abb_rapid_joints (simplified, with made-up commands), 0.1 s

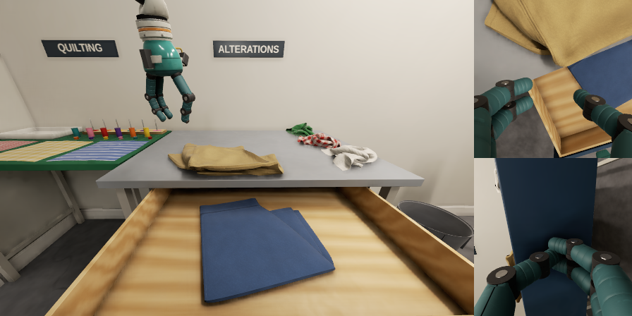R joints 13 65 -82 117 -78 -81 -54, 266 -301 688, 96 0 -27, -27 0 -96, 0, tips 0 1 142, 12 3 145, -12 4 145. L joints 114 56 -87 84 -83 77 -62, 595 153 947, 15 -2 -99, -42 -91 -4, 45, tips 0 32 145, 12 -30 147, -12 -30 147. Torso joints 430. Base. Head 0 23. Camera 195 0 1001, 92 0 -39, 0 -100 0
T_ROB_R: MoveAbsJ [12.7,65.0,-82.1,117.4,-77.8,-81.3,-54.0], v10, fine, tool0;
T_ROB_R: g_MoveTo 0.0;
T_ROB_R: Set_thumb [0.0,0.8,141.8];
T_ROB_R: Set_index [11.5,3.2,144.6];
T_ROB_R: Set_middle [-11.5,3.6,144.5];
T_ROB_L: MoveAbsJ [114.1,56.0,-87.4,84.5,-82.7,76.9,-62.4], v10, fine, tool0;
T_ROB_L: g_MoveTo 44.8;
T_ROB_L: Set_thumb [0.0,31.7,145.5];
T_ROB_L: Set_index [11.5,-30.4,146.6];
T_ROB_L: Set_middle [-11.5,-30.1,146.6];
Set_torso [430.2];
Set_base [0.0,0.0,0.0];
Set_head [-0.1,22.9];

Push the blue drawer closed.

T_ROB_R: MoveAbsJ [17.2,65.2,-79.5,116.9,-72.7,-77.8,-54.7], v300, fine, tool0;
T_ROB_R: Set_thumb [0.0,20.4,129.5];
T_ROB_R: Set_index [11.5,-14.4,135.7];
T_ROB_R: Set_middle [-11.5,-14.0,135.6];
T_ROB_L: MoveAbsJ [113.3,54.5,-87.0,82.1,-81.9,77.4,-69.6], v100, fine, tool0;
T_ROB_L: g_MoveTo 46.0;
T_ROB_L: Set_thumb [0.0,32.0,145.9];
T_ROB_L: Set_index [11.5,-31.1,147.2];
T_ROB_L: Set_middle [-11.5,-32.0,146.5];
